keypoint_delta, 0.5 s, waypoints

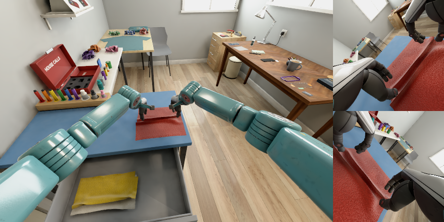R 52 503 543, 1 100 0, -32 0 95, 29, tips 15 25 124, 21 69 125, 4 70 125. L -121 503 524, 0 100 0, -4 0 -100, 31, tips 15 -24 124, 21 -69 125, 4 -71 125. Base. Head -8 42. Camera 1391, 0 67 74, 100 0 0

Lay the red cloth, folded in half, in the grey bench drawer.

R500500500498500504501500495t500501500i500498500m500498500 L500500500500500505500500495t500498501i500502500m501503500 E499500
